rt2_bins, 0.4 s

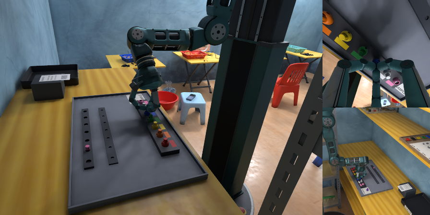R 346 -36 40, 0 0 -100, 6 -100 0, 6, tips 0 -11 136, 10 6 136, -10 6 137. Base. Camera 671 536 394, -50 -74 -46, -84 54 5

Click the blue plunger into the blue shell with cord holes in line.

0 127 128 122 128 128 128 243 128 128 128 127 129 129 129 128 127 128 128 128
